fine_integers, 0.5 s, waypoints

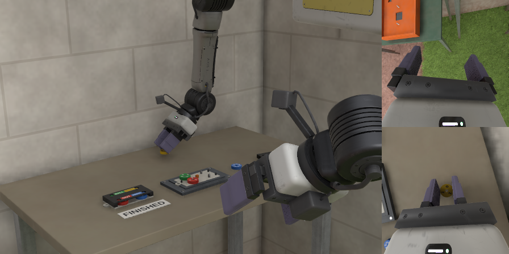R 208 -640 42, 73 8 -68, 11 -99 0, 28. L 395 281 263, 35 -68 -65, -92 -12 -37, 94. Base. Camera 728 868 566, -36 -89 -28, -92 38 -3
20820,-63955,4177,-28316,-1597,-12454,2806,39506,28080,26339,18382,-19080,11756,9400,0,0,0

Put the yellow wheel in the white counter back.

20406,-61719,6190,-29369,3124,-13046,2024,39479,28100,26340,18389,-19085,11748,9400,2,3,1
